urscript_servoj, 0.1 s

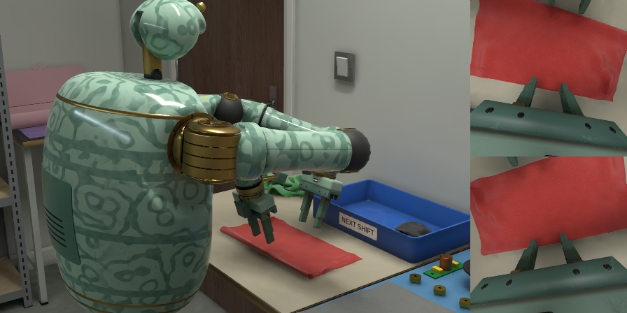R joints 92 8 -108 117 -151 98 83, 366 15 852, 28 2 -96, 4 -100 -1, 45. L joints 93 -2 -110 44 -96 104 -167, 522 21 850, -36 -2 -93, -5 100 0, 45. Torso joints 295. Base. Camera -488 -1200 1491, 52 81 -28, 84 -54 -2
servoj([1.6069, 0.1409, -1.8864, 2.0425, -2.6276, 1.7082, 1.4418]) # right
rq_move(151) # right
servoj([1.6198, -0.0401, -1.9269, 0.7682, -1.6841, 1.8163, -2.9227]) # left
rq_move(150) # left
set_torso([0.295])
set_base([0.000, 0.000, 0.0000])

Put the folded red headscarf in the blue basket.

servoj([1.5905, 0.1240, -1.9690, 2.0250, -2.6784, 1.6461, 1.5149]) # right
servoj([1.5692, -0.0514, -1.9297, 0.7371, -1.7007, 1.7529, -2.9083]) # left
